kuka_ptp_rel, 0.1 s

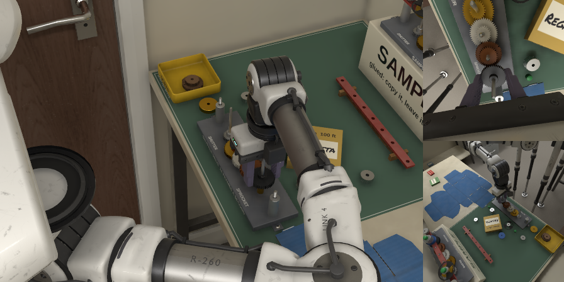R joints 46 98 -86 126 99 -89 -8, 610 117 65, 0 -1 -100, 100 -3 0, 42. Torso joints 577. Base. Camera 246 -487 908, 27 62 -74, 92 -39 1

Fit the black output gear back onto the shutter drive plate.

PTP_REL {A1 -0.05, A2 -0.25, A3 -0.39, A4 0.18, A5 -0.43, A6 0.19, A7 0.20}
GRIP(32.1)
